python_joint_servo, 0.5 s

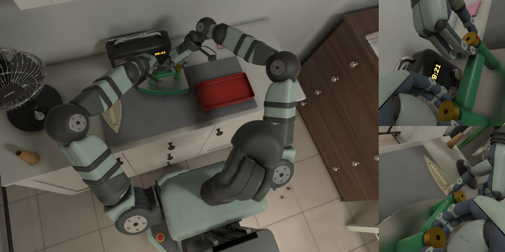R joints 128 17 36 77 3 -55 -85, 546 -61 146, 0 -2 -100, -5 100 -2, 24, tips 12 20 105, 20 57 106, 5 56 105, -8 36 47. L joints 136 19 46 100 29 -10 -37, 547 48 148, -1 -1 -100, -83 55 0, 24, tips 13 -20 105, 20 -57 105, 5 -57 105, -9 -36 47. Torso joints 631. Base. Camera 42 139 1016, 28 -18 -94, -30 -95 10
right.servo_j([2.232, 0.294, 0.633, 1.344, 0.061, -0.955, -1.483])
right.gripper.move(0.024)
right.move_thumb(0.012, 0.020, 0.105)
right.move_index(0.020, 0.057, 0.106)
right.move_middle(0.005, 0.056, 0.105)
right.move_ring(-0.008, 0.036, 0.047)
left.servo_j([2.370, 0.336, 0.801, 1.751, 0.514, -0.174, -0.641])
left.gripper.move(0.024)
left.move_thumb(0.013, -0.020, 0.105)
left.move_index(0.020, -0.057, 0.105)
left.move_middle(0.005, -0.057, 0.105)
left.move_ring(-0.009, -0.036, 0.047)
torso.move(0.631)
base.move(0.000, 0.000, 0.000)

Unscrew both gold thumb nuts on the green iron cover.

right.servo_j([2.423, 0.317, 0.718, 1.781, 0.465, -0.168, -0.611])
right.gripper.move(0.032)
right.move_thumb(0.013, 0.016, 0.104)
right.move_index(0.020, 0.062, 0.106)
right.move_middle(0.005, 0.061, 0.105)
right.move_ring(-0.008, 0.034, 0.052)
left.servo_j([2.193, 0.275, 0.679, 1.288, 0.072, -1.000, -1.520])
left.gripper.move(0.032)
left.move_thumb(0.012, -0.016, 0.105)
left.move_index(0.020, -0.061, 0.105)
left.move_middle(0.005, -0.061, 0.105)
left.move_ring(-0.009, -0.035, 0.051)
